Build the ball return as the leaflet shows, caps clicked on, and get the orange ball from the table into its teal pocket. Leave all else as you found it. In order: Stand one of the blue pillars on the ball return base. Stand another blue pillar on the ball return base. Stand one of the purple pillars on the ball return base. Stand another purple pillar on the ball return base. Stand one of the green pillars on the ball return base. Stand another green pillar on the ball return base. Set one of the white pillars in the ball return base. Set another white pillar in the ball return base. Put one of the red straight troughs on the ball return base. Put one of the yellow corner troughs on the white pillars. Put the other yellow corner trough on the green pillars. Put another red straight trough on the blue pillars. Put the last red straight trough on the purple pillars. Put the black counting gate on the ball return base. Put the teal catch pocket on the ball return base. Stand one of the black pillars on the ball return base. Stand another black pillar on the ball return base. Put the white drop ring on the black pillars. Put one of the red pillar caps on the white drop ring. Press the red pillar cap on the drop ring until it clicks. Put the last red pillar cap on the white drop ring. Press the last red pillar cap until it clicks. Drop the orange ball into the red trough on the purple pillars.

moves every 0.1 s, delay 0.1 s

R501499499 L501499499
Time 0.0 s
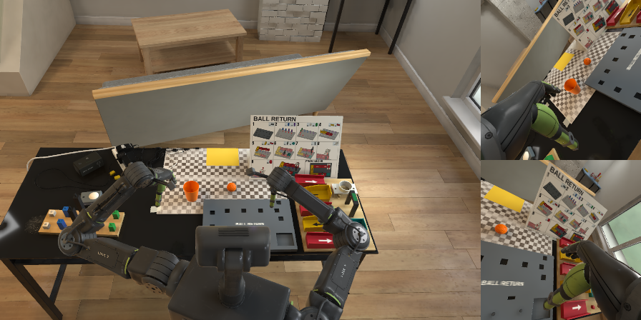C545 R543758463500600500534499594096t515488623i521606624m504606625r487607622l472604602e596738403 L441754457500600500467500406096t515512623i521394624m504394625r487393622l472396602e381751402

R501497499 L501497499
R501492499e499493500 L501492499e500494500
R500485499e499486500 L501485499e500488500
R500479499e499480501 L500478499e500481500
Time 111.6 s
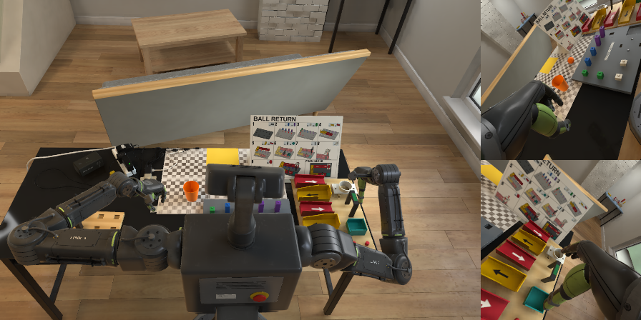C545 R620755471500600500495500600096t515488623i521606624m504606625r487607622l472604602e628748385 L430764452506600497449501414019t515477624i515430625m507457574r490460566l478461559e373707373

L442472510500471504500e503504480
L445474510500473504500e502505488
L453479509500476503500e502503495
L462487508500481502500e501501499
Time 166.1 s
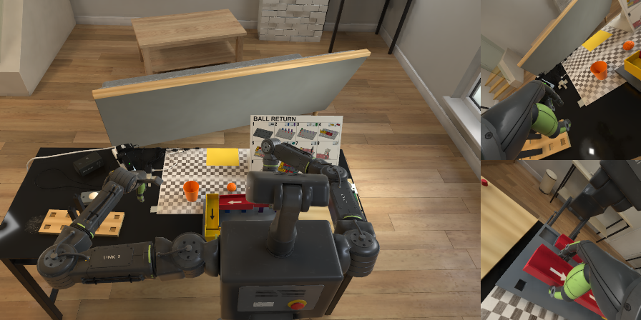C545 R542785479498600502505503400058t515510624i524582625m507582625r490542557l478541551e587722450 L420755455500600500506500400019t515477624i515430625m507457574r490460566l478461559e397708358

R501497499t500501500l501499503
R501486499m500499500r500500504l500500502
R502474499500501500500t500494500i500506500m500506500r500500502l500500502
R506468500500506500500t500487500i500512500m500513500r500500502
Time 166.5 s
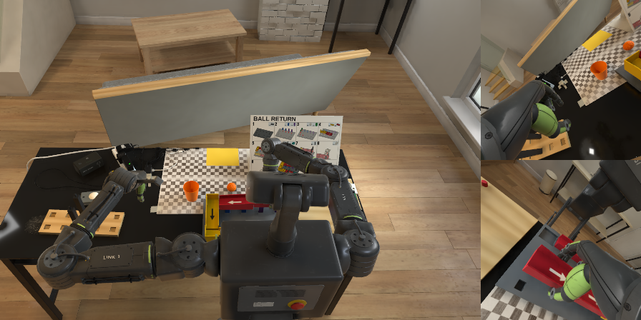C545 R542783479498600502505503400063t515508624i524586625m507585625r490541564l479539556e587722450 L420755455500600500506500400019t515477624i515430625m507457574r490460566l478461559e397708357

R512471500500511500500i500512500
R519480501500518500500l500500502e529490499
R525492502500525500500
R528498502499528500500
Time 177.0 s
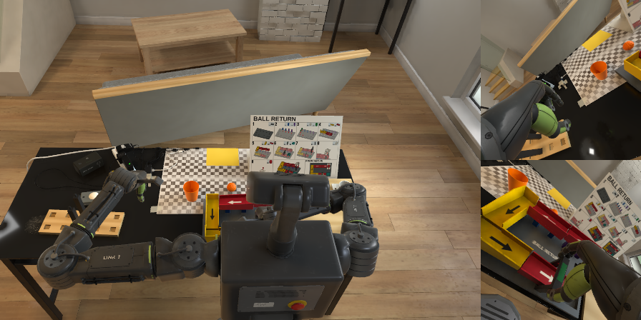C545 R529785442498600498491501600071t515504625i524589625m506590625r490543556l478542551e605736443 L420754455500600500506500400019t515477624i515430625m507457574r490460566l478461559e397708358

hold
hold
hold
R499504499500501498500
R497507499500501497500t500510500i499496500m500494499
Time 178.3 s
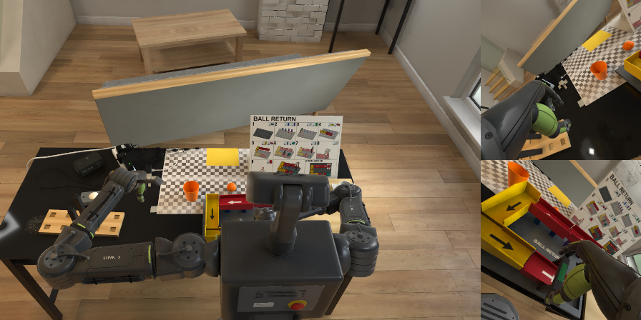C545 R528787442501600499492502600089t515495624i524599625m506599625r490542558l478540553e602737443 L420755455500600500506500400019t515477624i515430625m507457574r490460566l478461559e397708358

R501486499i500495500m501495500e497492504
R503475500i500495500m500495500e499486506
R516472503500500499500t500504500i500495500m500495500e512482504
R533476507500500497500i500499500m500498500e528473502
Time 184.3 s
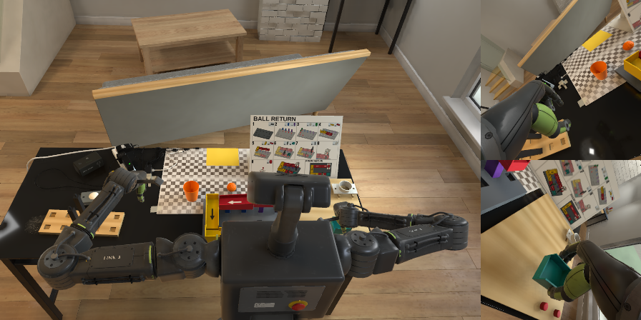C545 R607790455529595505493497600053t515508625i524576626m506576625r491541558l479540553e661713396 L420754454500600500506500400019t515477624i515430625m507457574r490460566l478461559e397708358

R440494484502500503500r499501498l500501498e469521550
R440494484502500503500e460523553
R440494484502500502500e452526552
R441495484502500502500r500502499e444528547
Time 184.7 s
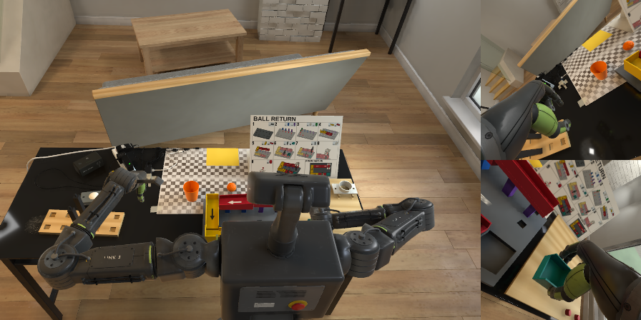C545 R581788449525597508494494600053t515508625i524576626m506576625r490542556l478541551e648723418 L420755455500600500506500400019t515477624i515430625m507457574r490460566l478461559e397708358

R445498485501500502500e443529537
R453503487501500502500e448526526
R470510491e466520513
R487515495501500501500e484513503
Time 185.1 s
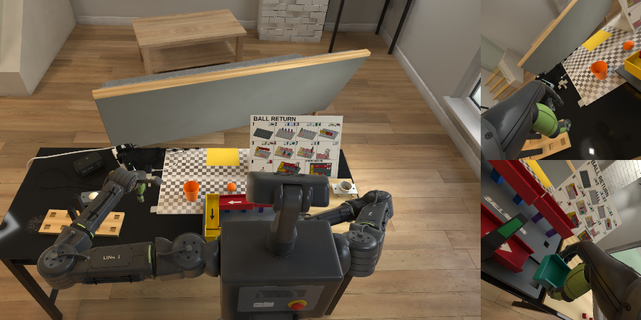C545 R560787444522597509494492600053t515508625i524576626m506576625r490543556l478541551e625735434 L420755455500600500506500400019t515477624i515430625m507457574r490460566l478461559e397708358

R498514498
R501508500
R501504500
hold
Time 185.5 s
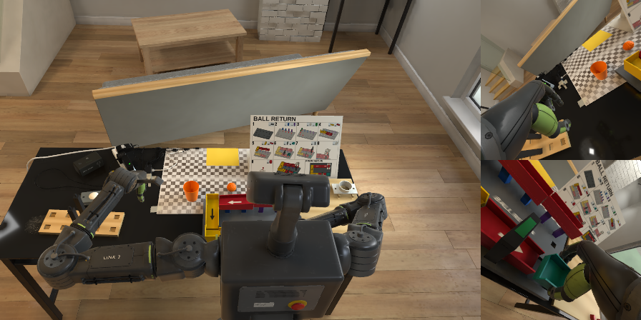C545 R557793443522597510495491599053t515508625i524576626m506576625r490543556l478541551e621738435 L420754455500600500506500400019t515477624i515430625m507457574r490460566l478461559e397708358

hold
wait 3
R501499499
R502499499
hold
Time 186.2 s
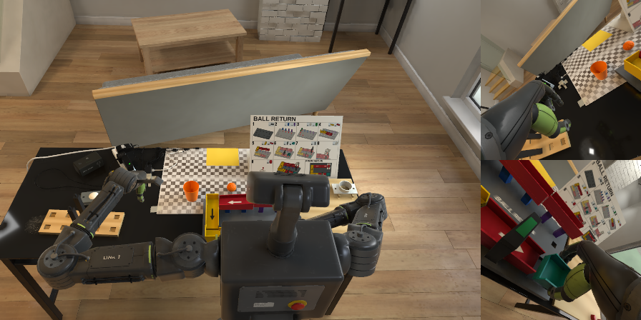C545 R557793443521597510495491599053t515508625i524576626m506576625r490543556l478541551e621739435 L420755455500600500506500400019t515477624i515430625m507457574r490460566l478461559e397708358

R501499499
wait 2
R497501502
R493503505499501500500
R495504504
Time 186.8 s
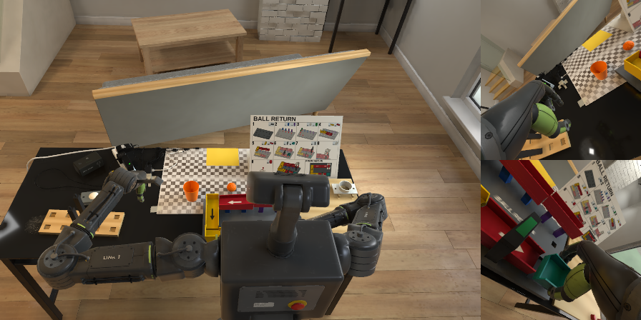C545 R556793443521597510495491599053t515508625i524576626m506576625r490543556l478541551e621739435 L420755455500600500506500400019t515477624i515430625m507457574r490460566l478461559e397708358

R499504501
R501504500
R502504499
R503502498
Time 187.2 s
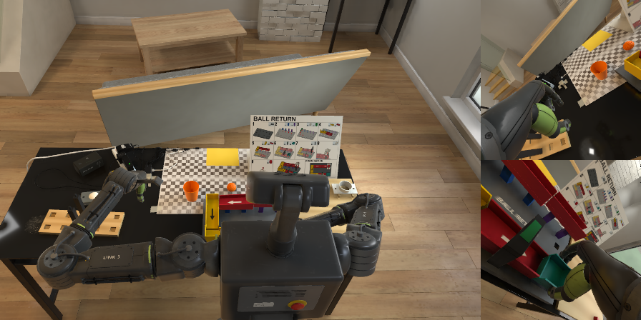C545 R555795444522597508495492600053t515508625i524576626m506576625r490543556l478541551e620740435 L420755455500600500506500400019t515477624i515430625m507457574r490460566l478461559e397708358

R504501497500500499500
R502501498498499498500
R500503500497499496500
R498504501496500495500
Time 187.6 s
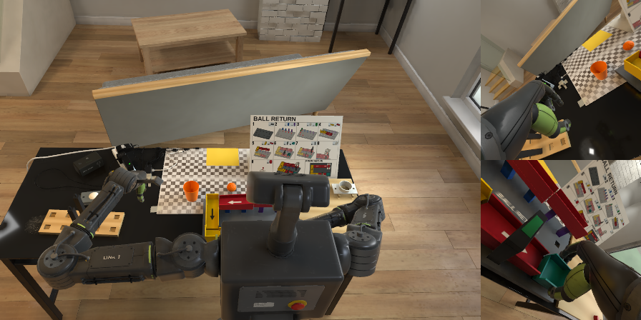C545 R556797444523597508495493600053t515509625i524576626m506577625r490543556l478541551e620740435 L420755455500600500506500400019t515477624i515430625m507457574r490460566l478461559e397708358

R497504501495500495500
R498502501
R500500500499500499500
hold
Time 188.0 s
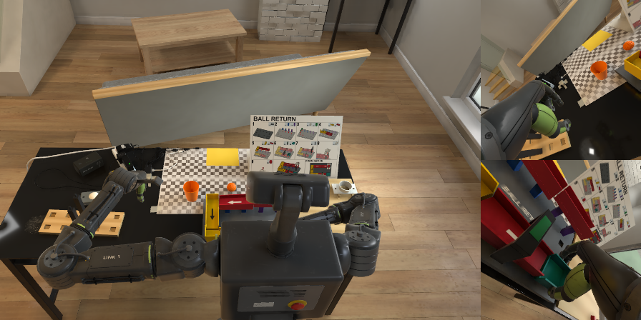C545 R555798444529596502494500600053t515508625i524576626m506577625r490543556l478541551e617741436 L420755455500600500506500400019t515477624i515430625m507457574r490460566l478461559e397708358

hold
R500502499499501499500 L493487499
R499505499497502498500t501513499i499493499m500494499e493501503 L482479498
R499504499t501504500i500497500m500498500 L463487496500501500500
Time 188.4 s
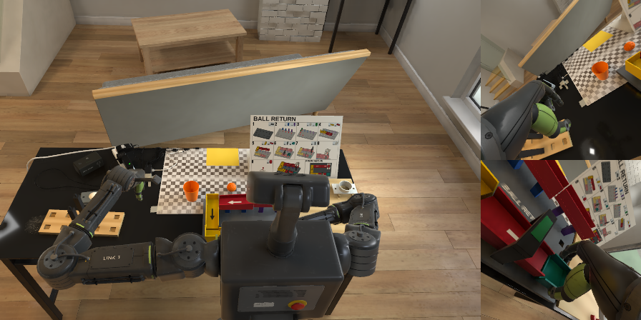C545 R555799444531595501495501600053t515509625i524577626m506577625r490543556l478541551e616741436 L418751455500600500506500400019t515477624i515430625m507457574r490460566l478461559e397708357

Rt501499500i500501500m500501500 L447501495
Rt501497500i500503500m500503500 L437508494500501500500
Rt501495500i500505500m500505500 L434510494501501501500
Rt500491500i500514499m500512500r500498504l500500503 L435510494501501501500
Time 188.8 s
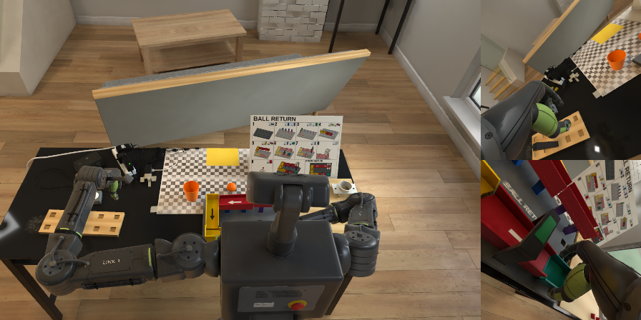C545 R554800444531595499496502600058t515507625i524579626m506580625r490543556l478541551e615741437 L395752453501600500504500400019t515477624i515430625m507457574r490460566l478461559e398709354

R501497500t500495500i500511499m500509500l500499503 L435510494500501501500
R502486500t500500499m500507500r500498507l501498506 L436510494500501501500
R503474501t500503500i500501500r500500504l500499504 L438511494500501501500
R513467504500500502500r500500504l500500503 L447512494500501501500
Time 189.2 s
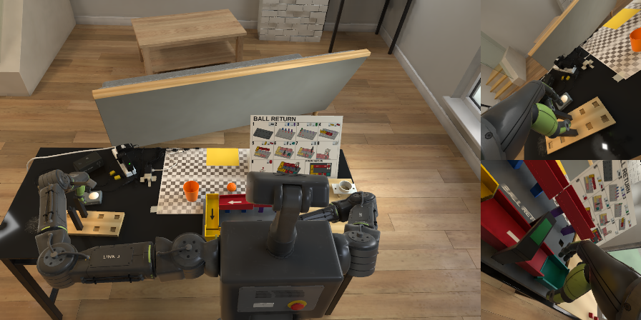C545 R554796444531595499496502600073t515502624i524591625m506590625r490541561l479540555e615740437 L367757452501600500502500400019t515477624i515430625m507457574r490460566l478461559e397708358

R526464508500500504500r500500502l500500502e534473495 L459514495
R543468513500500506500r500500502e556466481 L476516497500500502500
R555473517499500508500r500500502e570463462 L489517498500500502500
R560474518499500508500l500500501e572461447 L497511498
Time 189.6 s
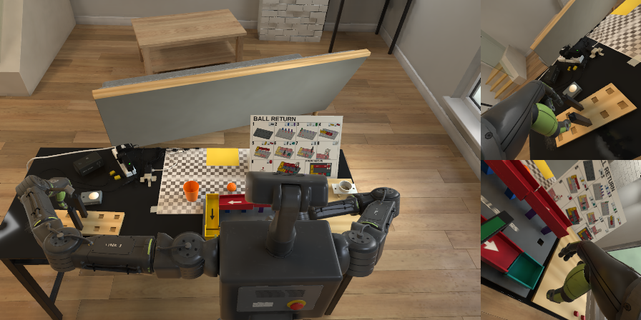C545 R567783449525597499495502600072t515503625i524591625m506590625r490541564l478540558e630730434 L351765451501600500501500400019t515477624i515430625m507457574r490460566l478461559e397707369

R559470518500500509500r500499501
R556466518500500509500r500499501
R555464517500500508500
R553462517500501508500l501499501
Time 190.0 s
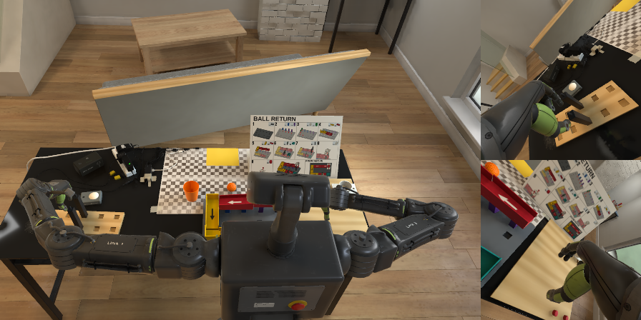C545 R592770456513599499495502600072t515503625i524591625m506590625r490540566l478540559e656714407 L351767450500600500501500400019t515477624i515430625m507457574r490460566l478461559e397707370

R551461517500501508500
R546464515500500507500
R539471512500499506500
R527490508500500504500
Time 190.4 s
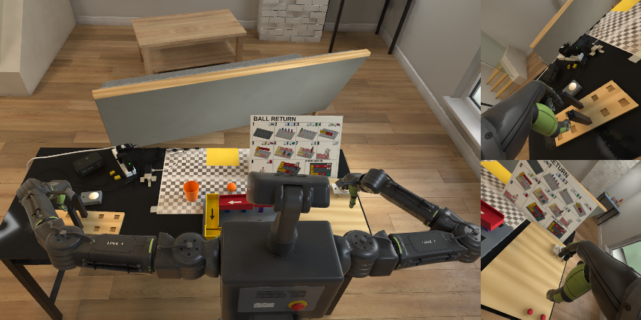C545 R612754463503600499495501600072t515503625i524591625m506590625r490540566l479539560e664706384 L351767450500600500501500400019t515477624i515430625m507457574r490460566l478461559e397707370

R516507505
R508511502500500501500
hold
hold
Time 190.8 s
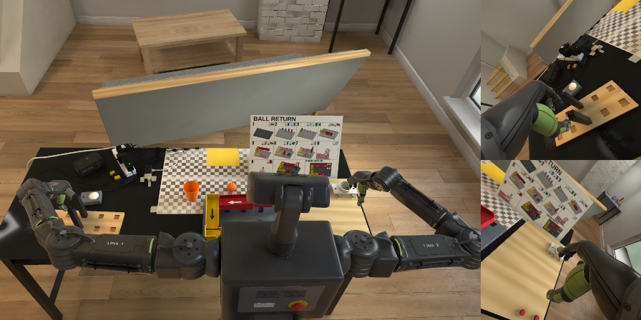C545 R618755465500600500495500600072t515503625i524591625m506590625r490540566l479539560e665706378 L351767450500600500501500400019t515477624i515430625m507457574r490460566l478461559e397707370

hold
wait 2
R500500500 L502498500
hold
R500500500
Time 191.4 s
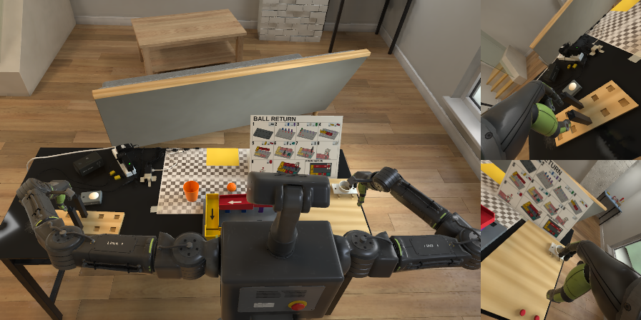C545 R618755465500600500495500600072t515503625i524591625m506590625r490540566l479539560e665706378 L351767450500600500501500400019t515477624i515430625m507457574r490460566l478461559e397707370

L501499500
hold
L501501500
L501510500
L501520500
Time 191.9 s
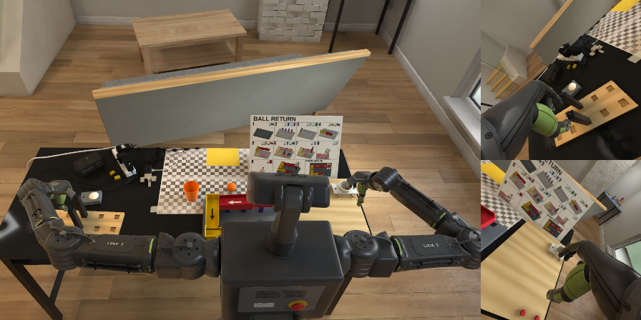C545 R617755465500600500495500600072t515503625i524591625m506590625r490540566l479539560e665706379 L351767451500600501501501400019t515477624i515430625m507457574r490460566l478461559e397707370

L501525499
L500522499t501494500i500504500
L500512500
L501503500t500494500i500504500
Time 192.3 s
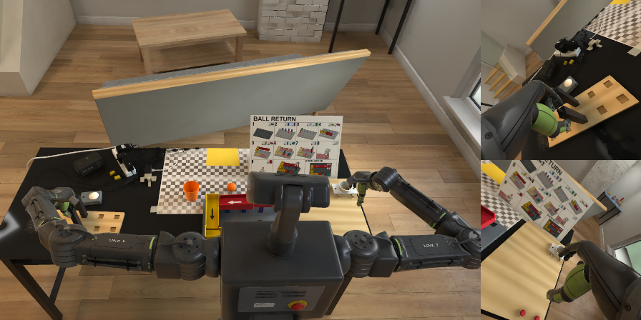C545 R617755465500600500495500600072t515503625i524591625m506590625r490540566l479539560e665706379 L351777450500600500501500400015t515474624i515431625m507457574r490460566l478461559e397708373

Lt500495500i500504500
Li500504500
Lt500496500i500504500
Lt500496500i500505500
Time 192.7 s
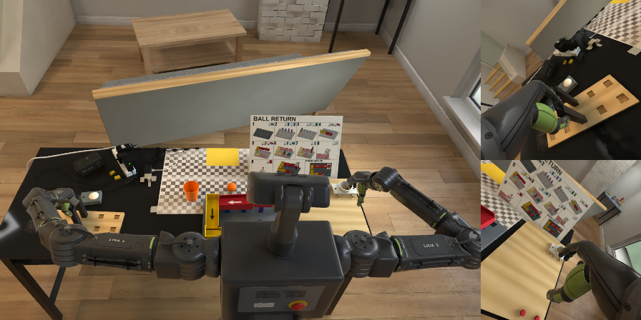C545 R617755465500600500495500600072t515503625i524591625m506590625r490540566l479539560e665706379 L351777450500600501501501400008t515469625i515436625m507457574r490460566l478461559e397708373

Lt500497499i500503499
Lt500492497i501508497m500500498r500500498l501500498
Lt501486495i502513495m500500497r500500497
L501498500m500500497l501499497
L501491500m500500497r500500497
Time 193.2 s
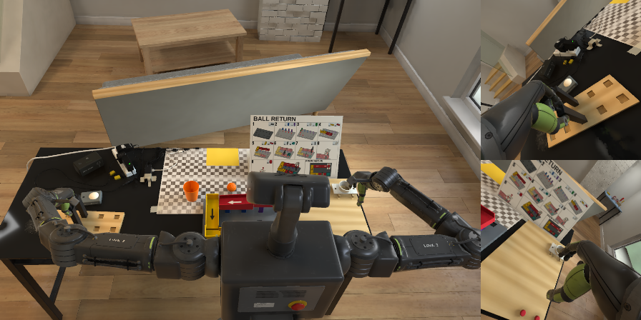C545 R617755465500600500495500600072t515503625i524591625m506590625r490540566l479539560e665706379 L351778450500600500501500400005t515467624i515437625m507456572r490460564l479461558e397708373

L503483500m500500497r500500497l501500498
L511476502m500500497l500500498
L522472505m500500497r500500497l500500498
L539477509
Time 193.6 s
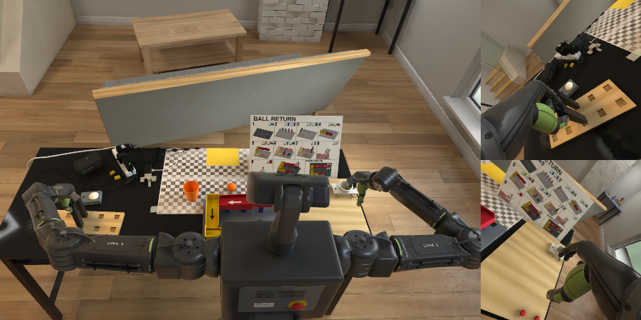C545 R617755465500600500495500600072t515503625i524591625m506590625r490540566l479539560e665706379 L354770451500600500501500400005t515467624i515437625m507456569r490460561l479460555e397707370

L554484512m500500497r500499497l500499498
Re500499500 L562488514e502504481
L564489514500500499500m500500497r500499498l500499498
L565489514
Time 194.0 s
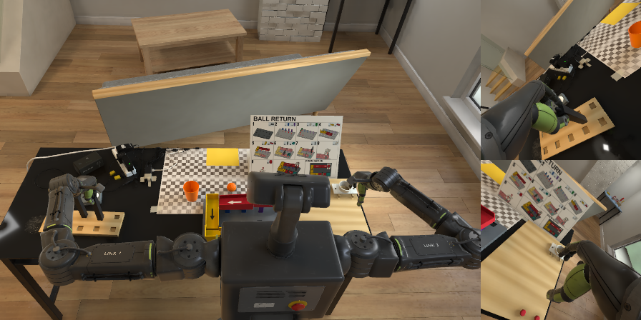C545 R617755465500600500495500600072t515503625i524591625m506590625r490540566l479539560e665706379 L377764456499600501501501400005t515467624i515437625m507456565r490459558l478459553e397708360

L565491513
L564490514m499499498r500499499l500499499
L564490514
L564490514
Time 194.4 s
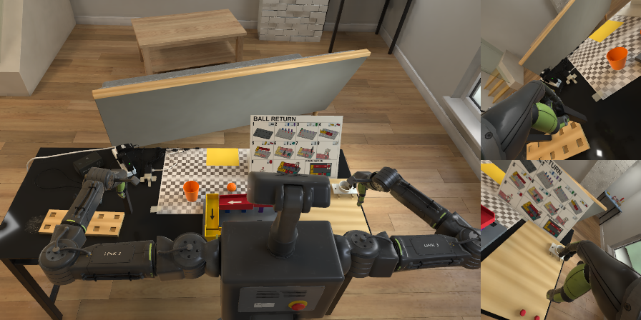C545 R617755465500600500495500600072t515503625i524591625m506590625r490540566l479539560e665706379 L404760461499600501501501400006t515467624i515437625m506456563r490459557l478458551e397707360

L564490513500499499500r499499499
L564489513
L563490513
L563490514e506489544
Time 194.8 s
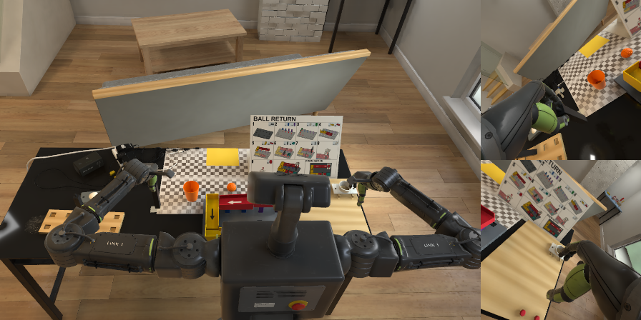C545 R617755465500600500495500600072t515503625i524591625m506590625r490540566l479539560e665706379 L432755466499600501502501400006t515467624i515437625m506455562r490458556l478458551e397706371

L562490514e509486549
L562489513e514484552
L562491512
L562490513
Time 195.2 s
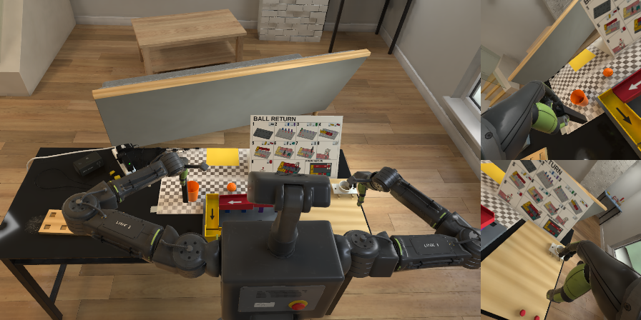C545 R618755465500600500495500600072t515503625i524591625m506590625r490540566l479539560e665706379 L459752472499600501502501400006t515467624i515437625m506455562r490458556l478458551e401700392

L563490513500499499500
L562490513e539486555
L562490513e545485552
L561489513500500500500e549486547
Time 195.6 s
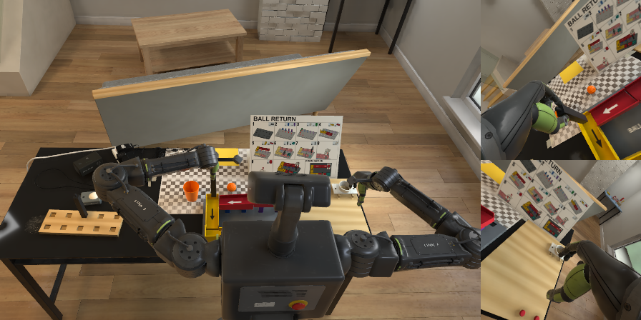C545 R618755465500600500495500600072t515503625i524591625m506590625r490540566l479539560e665706379 L486748477500600501504501400006t515467624i515437625m506455562r490458556l478458551e415695416

L562489513
L562489513
L562490512501499500500
L561489512e561492527
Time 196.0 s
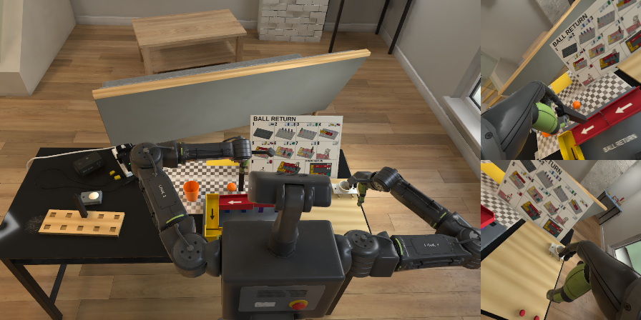C545 R618755465500600499495500600072t515503625i524591625m506590625r490540566l479539560e665706378 L513744483500600501504501400006t515467624i515437625m506455562r490458556l478458551e437690434

L561490513e562492521
L561493513e562497516
L559501512e561504512
L548521510e552515509
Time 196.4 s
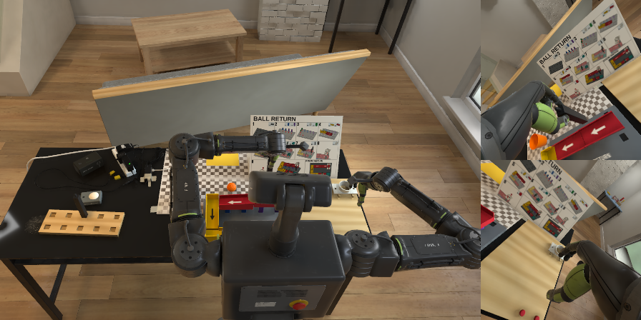C545 R618756465500600499495501600072t515503625i524591625m506590625r490540566l479539560e665706378 L541741488499600501505501400006t515467624i515437625m506455562r490458556l478458551e463688443

L534541507e539532508
L517553504e519548506
Re500503500 L504553501e506556503
L498543499e500551500
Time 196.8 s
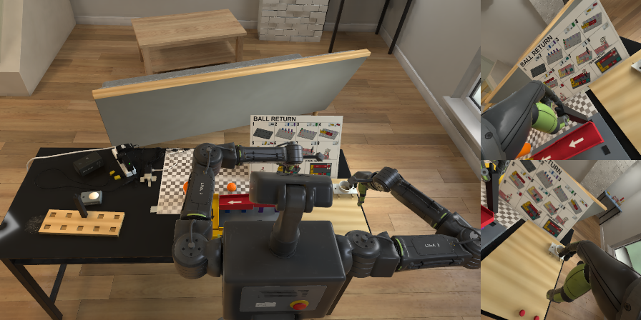C545 R618756465500600499495501600072t515503625i524591625m506590625r490540566l479539560e665706379 L554759491499600501505501400006t515467624i515437625m506455562r490458556l478458551e480700446

L498529499e501536498
L498518499e502522498
L499511498e501516498
hold
